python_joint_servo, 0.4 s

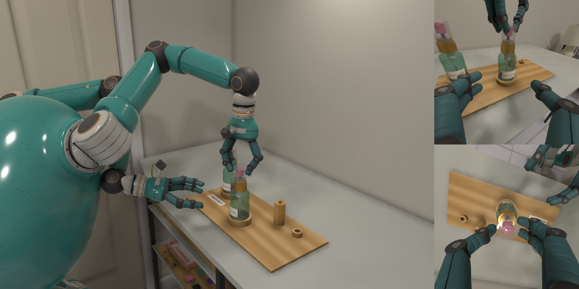R joints 150 12 108 120 62 80 -5, 354 -436 176, -1 3 -100, -1 100 3, 34, tips 0 -25 145, 12 26 147, -12 26 147. L joints 146 -15 -105 104 -163 82 45, 280 -342 95, 62 -75 -23, -77 -64 -1, 83, tips 0 51 146, 12 -49 146, -12 -50 146. Torso joints 385. Camera -326 -880 533, 75 57 -33, 61 -80 -1
right.servo_j([2.618, 0.207, 1.890, 2.086, 1.076, 1.394, -0.081])
right.gripper.move(0.034)
right.move_thumb(0.000, -0.025, 0.145)
right.move_index(0.012, 0.026, 0.147)
right.move_middle(-0.012, 0.026, 0.147)
left.servo_j([2.543, -0.254, -1.836, 1.816, -2.837, 1.436, 0.777])
left.gripper.move(0.083)
left.move_thumb(0.000, 0.051, 0.146)
left.move_index(0.012, -0.049, 0.146)
left.move_middle(-0.012, -0.050, 0.146)
torso.move(0.385)

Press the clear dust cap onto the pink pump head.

right.servo_j([2.644, 0.204, 1.851, 2.062, 1.033, 1.433, -0.063])
right.gripper.move(0.064)
right.move_thumb(0.000, -0.041, 0.145)
right.move_index(0.012, 0.040, 0.147)
right.move_middle(-0.012, 0.040, 0.147)
left.move_index(0.012, -0.050, 0.146)
